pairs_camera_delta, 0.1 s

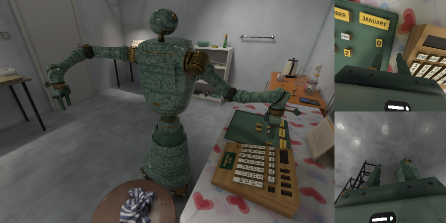R -629 -34 996, 1 88 48, -1 -48 88, 55. L 549 119 840, 11 90 42, -53 41 -74, 37. Base. Camera 1369, -1 -88 -48

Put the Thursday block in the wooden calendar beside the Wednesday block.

R: position x=+0 y=+0 z=+0 | L: position x=+30 y=-14 z=+45 rotation rx=+1.5 ry=-0.8 rz=+1.4 grip=+1 | base forward=+0 left=+0 turn_left=+0.0
